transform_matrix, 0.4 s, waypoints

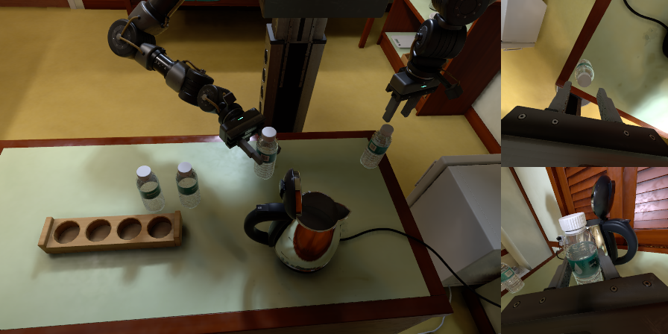R 516 -203 969, 83 55 -9, 55 -83 0, 45. L 437 138 1007, 0 0 -100, 28 -96 1, 48. Camera 998 -328 1568, -59 11 -80, 10 99 5
right matrix: 0.073 0.554 0.829 0.516 0.053 -0.833 0.551 -0.203 0.996 0.004 -0.090 0.969; gripper: 0.045
left matrix: 0.960 0.279 0.004 0.437 0.279 -0.960 -0.005 0.138 0.002 0.006 -1.000 1.007; gripper: 0.048

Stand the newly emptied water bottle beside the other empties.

right matrix: 0.084 0.348 0.934 0.519 0.033 -0.938 0.346 -0.282 0.996 0.002 -0.090 0.938; gripper: 0.041
left matrix: 0.960 0.279 0.002 0.436 0.279 -0.960 -0.002 0.138 0.001 0.003 -1.000 1.007
